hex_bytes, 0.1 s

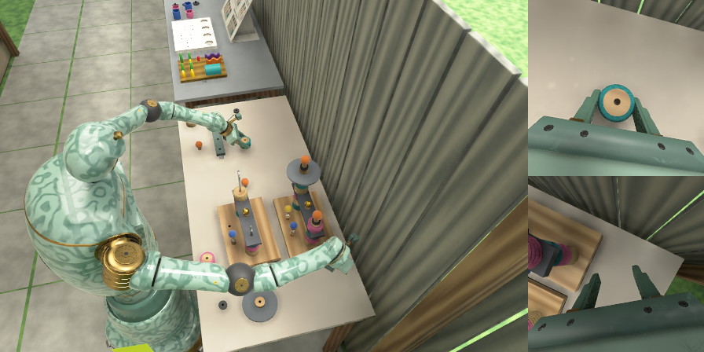R 253 1162 531, 21 94 27, 78 0 -62, 56. L -90 1260 1206, 63 76 13, 20 0 -98, 54. Base. Camera 1309, 0 79 62, 100 0 0

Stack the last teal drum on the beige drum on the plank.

8008008008008008007C986A8AB74A8008008009D8800800800
